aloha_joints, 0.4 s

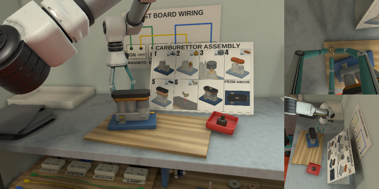R joints -37 137 27 101 -58 62 -17, 525 -256 66, -1 0 -100, -67 -74 1, 25, tips 0 -20 199, 17 10 198, -16 9 199. Torso joints 278. Base. Camera -323 -539 370, 93 21 -31, 20 -98 -6
[-0.642, 2.399, 0.470, 1.762, -1.020, 1.087, -0.296, 0.14, 0.000, -0.020, 0.199, 0.017, 0.010, 0.198, -0.016, 0.009, 0.199, 0.278, 0.000, 0.000, 0.000]

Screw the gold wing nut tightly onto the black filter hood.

[-0.659, 2.400, 0.464, 1.769, -1.034, 1.058, -0.285, 0.14, 0.000, -0.019, 0.200, 0.016, 0.009, 0.200, -0.017, 0.009, 0.200, 0.278, 0.000, 0.000, 0.000]
